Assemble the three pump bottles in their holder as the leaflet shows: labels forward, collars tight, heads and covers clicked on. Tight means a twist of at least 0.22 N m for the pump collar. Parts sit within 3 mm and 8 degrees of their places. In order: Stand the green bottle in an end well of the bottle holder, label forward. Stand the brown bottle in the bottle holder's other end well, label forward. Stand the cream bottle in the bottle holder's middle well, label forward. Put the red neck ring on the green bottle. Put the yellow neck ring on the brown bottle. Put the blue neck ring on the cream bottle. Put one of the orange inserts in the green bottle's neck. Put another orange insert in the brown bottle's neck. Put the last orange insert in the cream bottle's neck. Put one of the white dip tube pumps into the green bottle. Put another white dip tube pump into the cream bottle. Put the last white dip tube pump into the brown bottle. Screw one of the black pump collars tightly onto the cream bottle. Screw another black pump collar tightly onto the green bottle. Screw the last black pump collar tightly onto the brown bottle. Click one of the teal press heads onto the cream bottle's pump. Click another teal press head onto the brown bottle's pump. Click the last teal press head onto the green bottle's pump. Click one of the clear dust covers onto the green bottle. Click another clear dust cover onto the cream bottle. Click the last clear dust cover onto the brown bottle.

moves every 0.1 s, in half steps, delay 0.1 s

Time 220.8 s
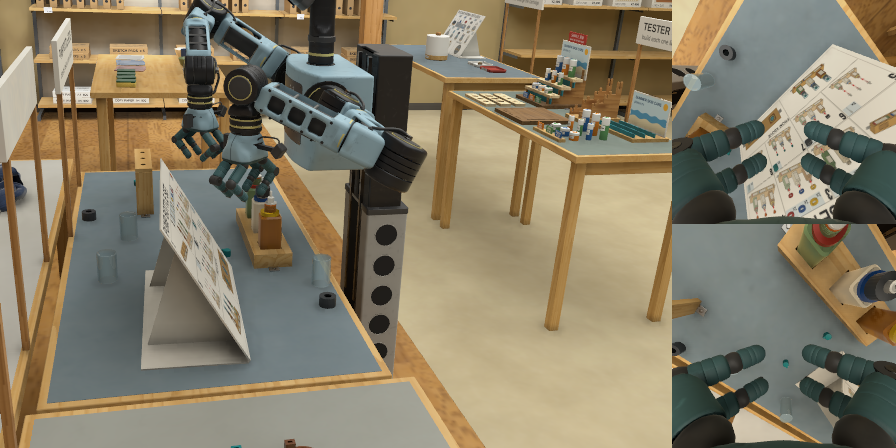C521 R424635695500600500585500447031t519476609i519523609m481523609r481477609e417556768 L463623593500600500443500418033t519525609i519475609m481476609r481525609e533597585

R467510512500482502500
R435522522500460504500
R404532531500436504500
R380540539500412506500
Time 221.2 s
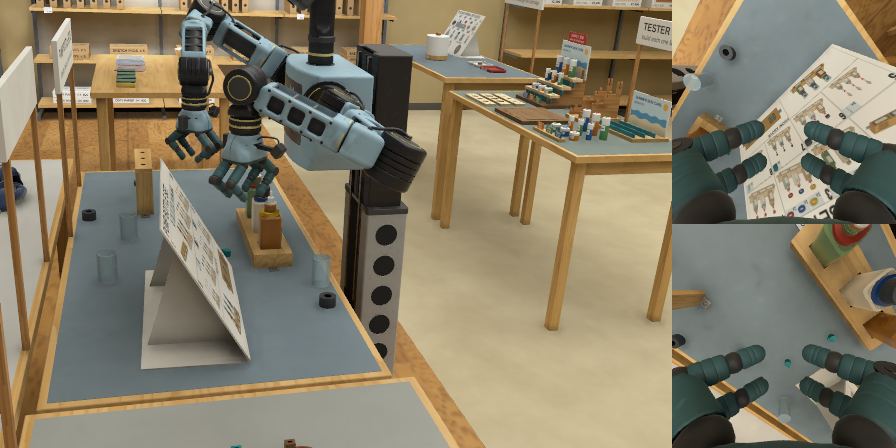C521 R417637697499600500592501461031t519476609i519523609m481523609r481477609e415561772 L463623593500600500443500418033t519525609i519475609m481476609r481525609e533597585

R367544543500396508500
R367546545501388510500
R371544543503386512500e489546521
R374542541503384512500e489540511
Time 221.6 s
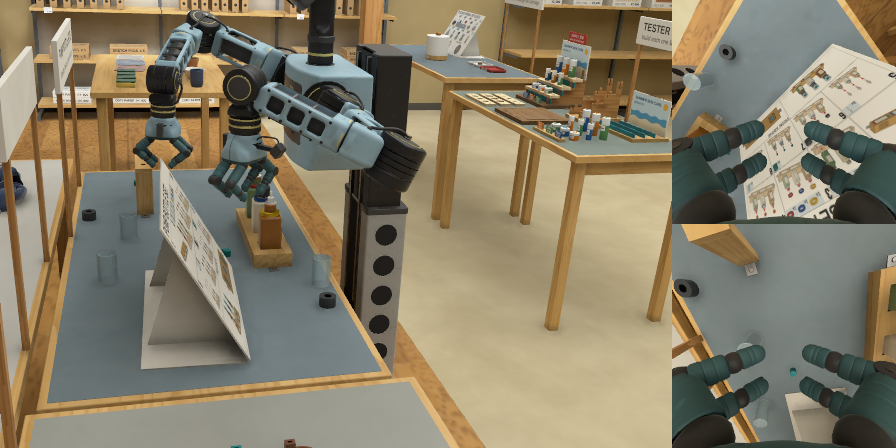C521 R394645704497600499598504521031t519476609i519524609m481523609r481477609e412571777 L462623593500600500443500418033t519525609i519475609m481476609r481525609e533598585

R376542539505384512500
R374542541507384512500
R374542541507388512500
R378542539507398512500
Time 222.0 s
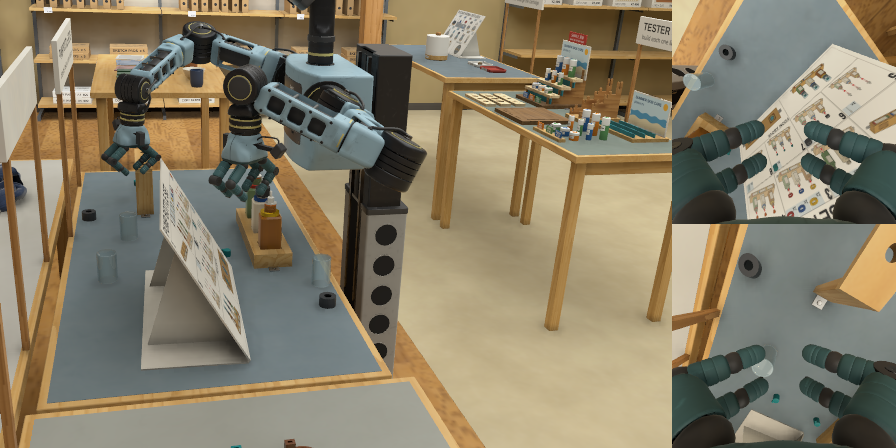C521 R372652711492600498562506578031t519476609i519524609m481523609r481477609e410578777 L463623593500600500443500418033t519525609i519475609m481476609r481525609e533597585

R384540538507410512500
R396534534505426510500
R412530529505442510500
R439532519504462508500
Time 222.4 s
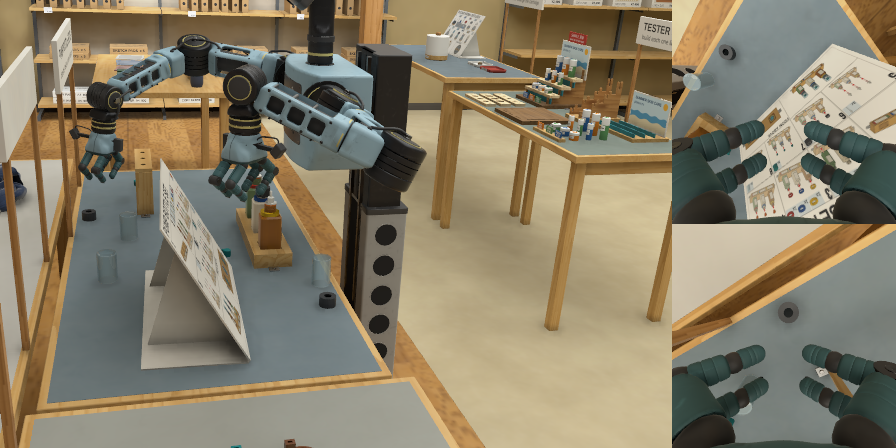C521 R353659717489599497514505599031t519476609i519524609m481523609r481477609e408586773 L462623593500600500443500418033t519525609i519475609m481476609r481525609e533597585

R463538512502478506500
R484534505
R496526504
R500514502
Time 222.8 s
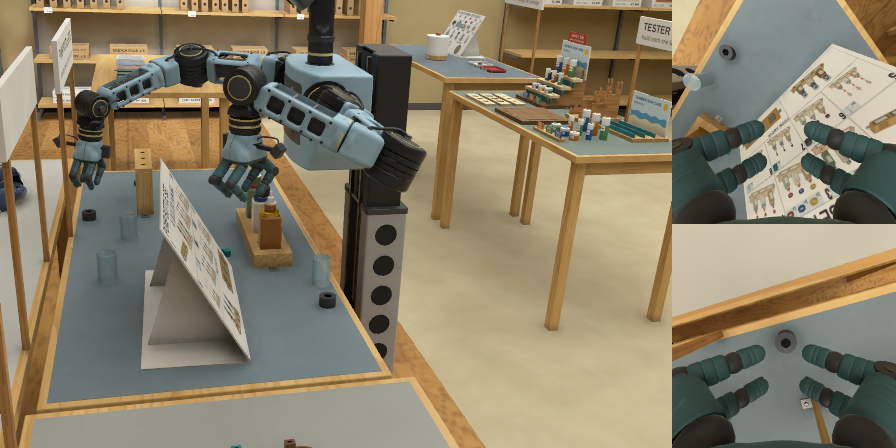C521 R346665719487599497501503600031t519476609i519524609m481523609r481477609e407590771 L463623593500600500443500418033t519525609i519475609m481476609r481525609e533597585

hold
hold
hold
hold
hold
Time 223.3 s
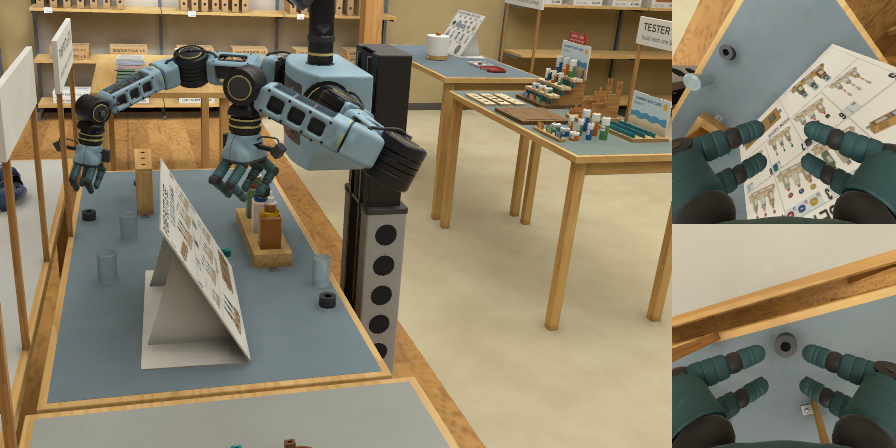C521 R346666718487599497501504600031t519476609i519524609m481523609r481477609e407590771 L463623593500600500443500418033t519525609i519475609m481476609r481525609e533597585

hold
R502512502
R502528502
R502552502
R502570502
R502576502
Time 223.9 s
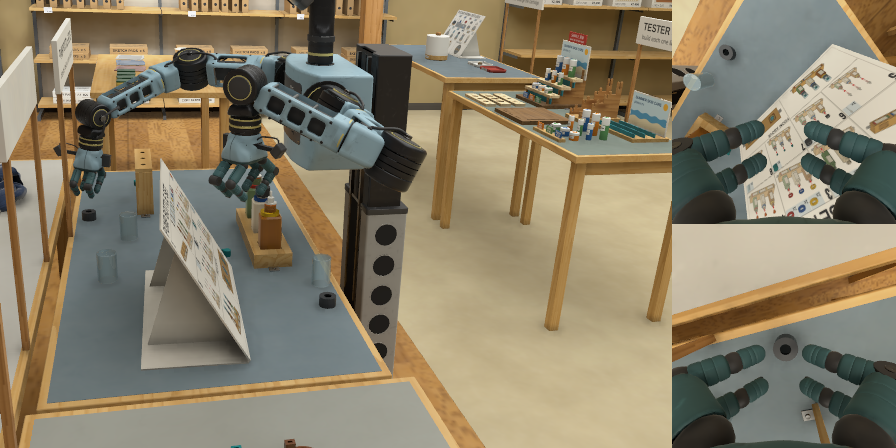C521 R346672718487599497501503600031t519476609i519524609m481523609r481477609e407594769 L463623593500600500443500418033t519525609i519475609m481476609r481525609e533597585

R502568502
R504550502
R504532502
hold
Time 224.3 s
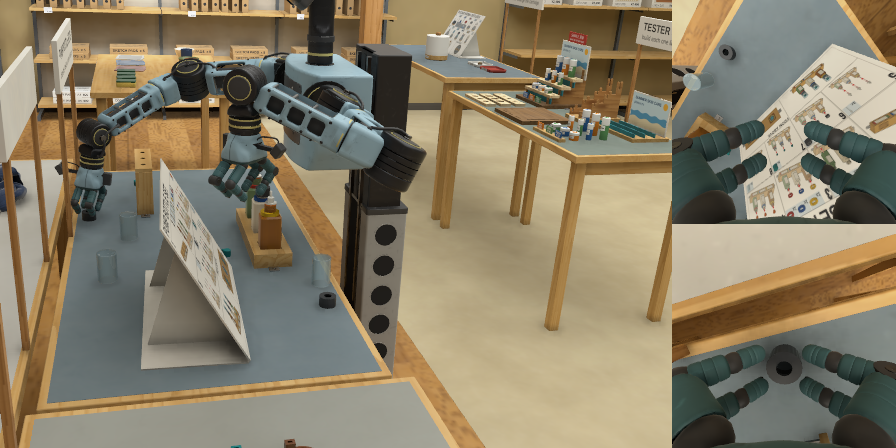C521 R346683719487599497501503600031t519476609i519524609m481523609r481477609e407600766 L462623593500600500443500418033t519525609i519475609m481476609r481525609e533597585

hold
R502502502
Rt500505500i500495500m500495500r500505500
hold
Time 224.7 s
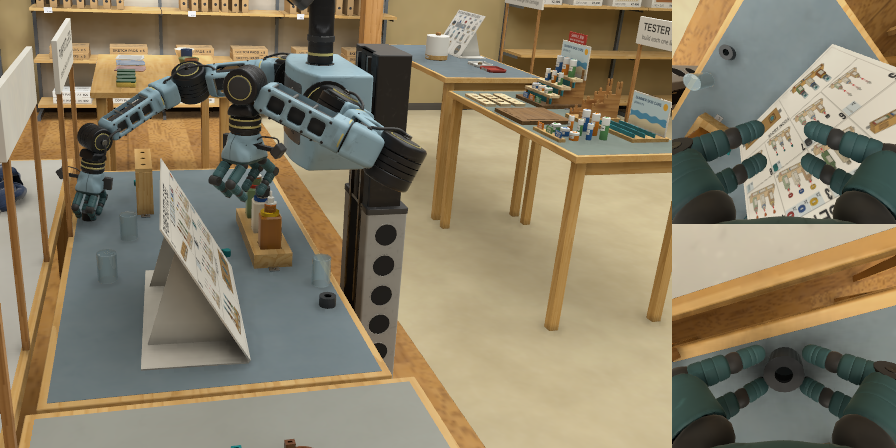C521 R346685718487599497501504600031t519476609i519523609m481523609r481477609e407600766 L463623593500600500443500418033t519525609i519475609m481476609r481525609e533597585

Rt500505500i500495500m500495500r500505500
Rt500505500i500495500m500495500r500505500
Rt500505500i500495500m500495500r500505500
Rt500505500i500495500m500495500r500505500
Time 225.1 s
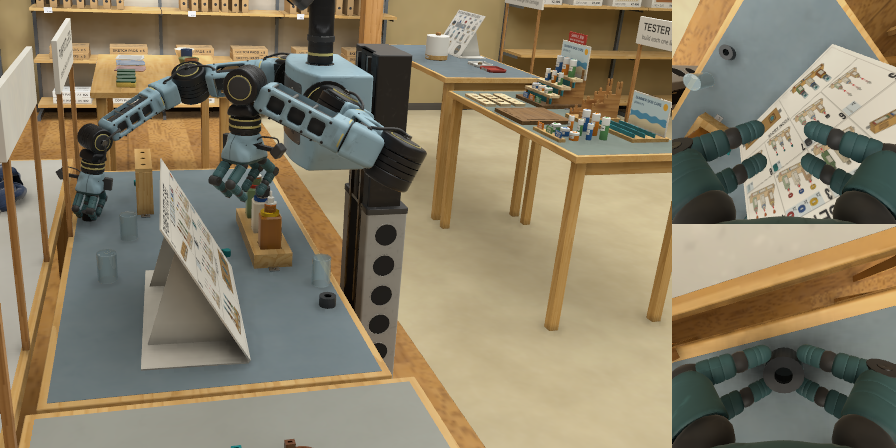C521 R346685718487599497501504600018t519483609i519517609m481517609r481483609e407600766 L463623593500600500443500418033t519525609i519475609m481476609r481525609e533597585

Rt500499500i500495500m500500499
Rt500502498i500496497m500496497r500504497
Rt500505496i500493494m500491494r500508494
Rt500509494i500490491m500488491r500511491
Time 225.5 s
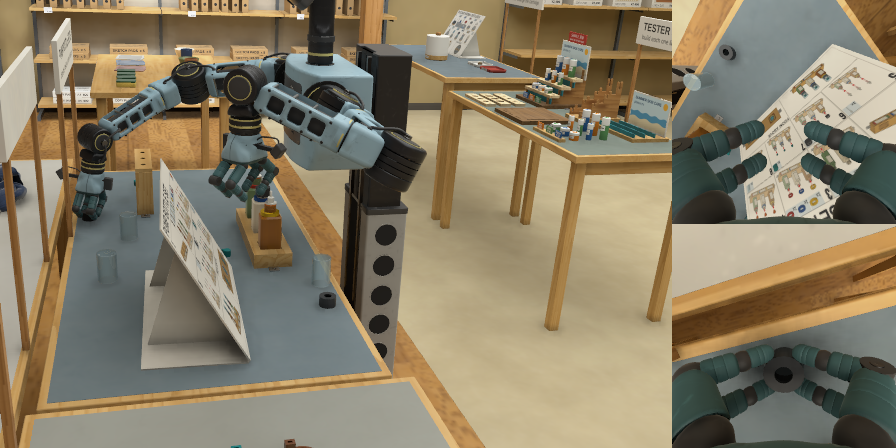C521 R346685719487599497501503600014t519484609i519515609m481516609r481485610e407600766 L463623593500600500443500418033t519525609i519475609m481476609r481525609e533597585

Rt500507495i500491493m500489492
Rr500510493
Rt500505497i500492495m500489493
hold
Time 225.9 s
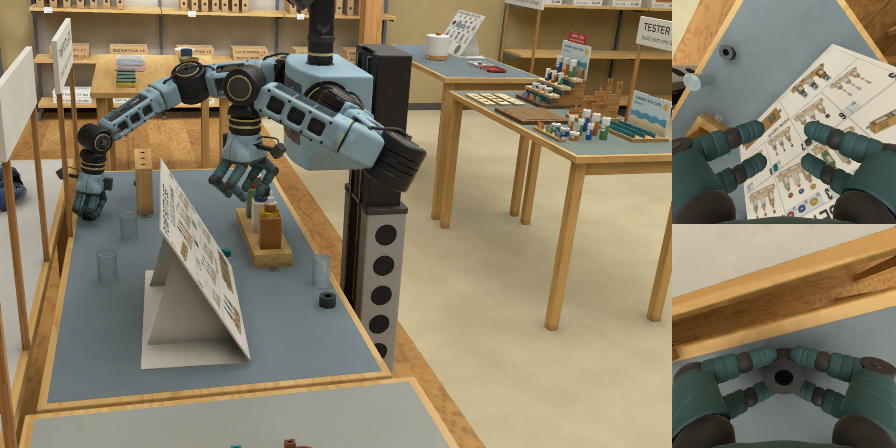C521 R346685719487599497501504600011t519486607i519513607m481514609r481486608e407600766 L463623593500600500443500418033t519525609i519475609m481476609r481525609e533597585

hold
R502486502
R502472502500498500500
R502446502502484500500
R506420500504466498500e499454516
R518390501508442496500e501440524
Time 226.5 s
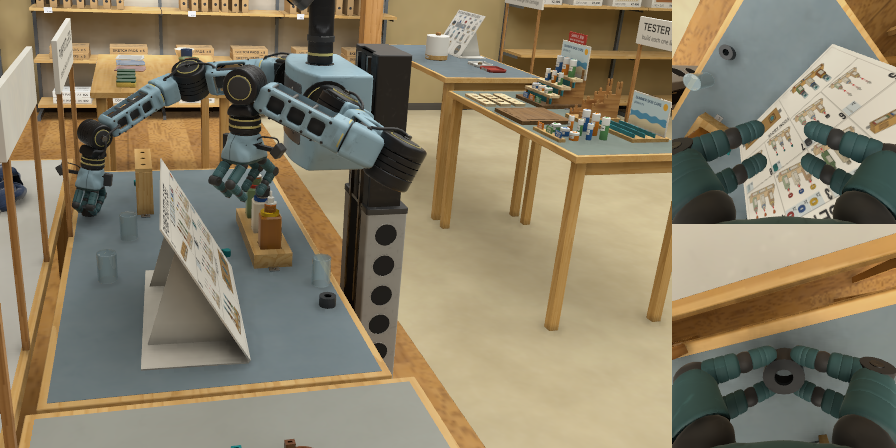C521 R346679718487599497495503600011t519486607i519513607m481514609r481486608e407596768 L463623593500600500443500418033t519525609i519475609m481476609r481525609e533598585

R530368500510422495500e504432530
R548360499510404493500e508428535
R566366496511394491500e512434535
R583380493511390491500
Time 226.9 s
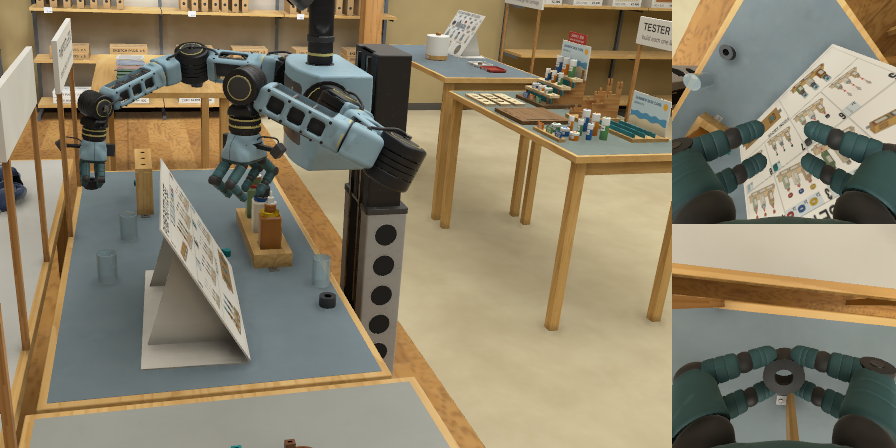C521 R352657718490599497451498587011t519486607i519513607m481514609r481486608e409583775 L463623593500600500443500418033t519525609i519475609m481476609r481525609e533597585

R593394489511388491500
R603412488509386490500
R609426484507386488500
R615440478505386488500
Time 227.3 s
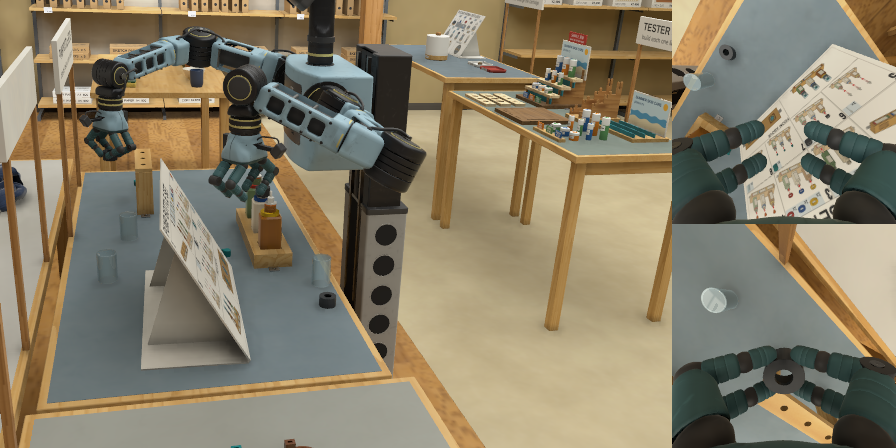C521 R368640716496600498407497537011t519486607i519513607m481514609r481486608e412576782 L463623593500600500443500418033t519525609i519475609m481476609r481525609e533598585

R618450470503386488500t500505498i500493496m500489491r500510492
R620460463501388488500e502484496
R623468457499388486500e499486484
R621476449497390488500e494490470
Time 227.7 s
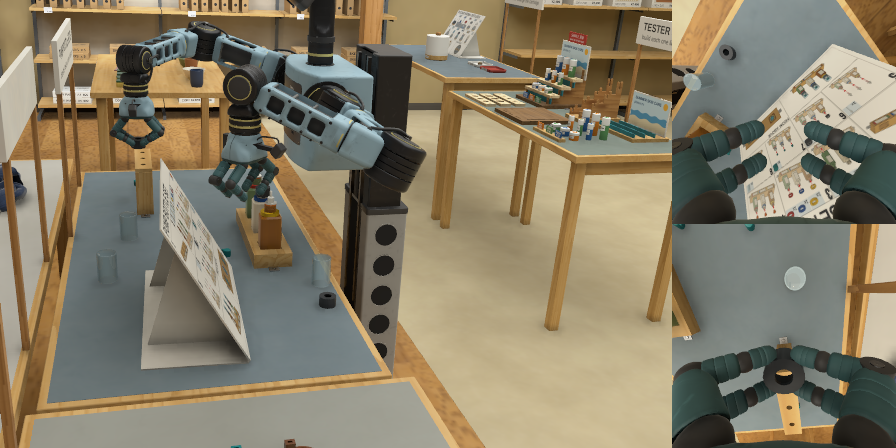C521 R388631710502600499404502471011t519486608i519513607m481514609r481486608e412573782 L463622593500600500443500418033t519525609i519475609m481476609r481525609e533597585

R617484442497396488500e490496459
R605490442495408488500e489498451
R591494445495422490500
R581496448495432490500
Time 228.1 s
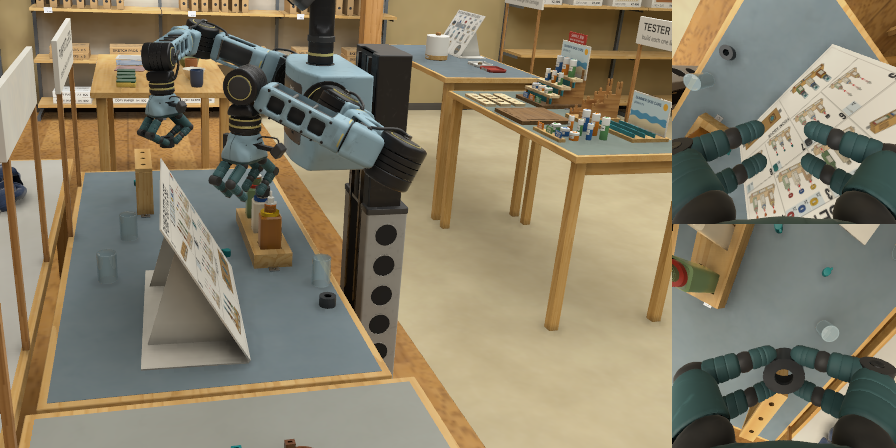C521 R407629700508600501438506422011t519486608i519513608m481514609r481486608e411572775 L463623593500600500443500418033t519525609i519475609m481476609r481525609e533598585

R575498450494440492500
R577498446494444492500
R575500444492448494500
R563500453494458494500
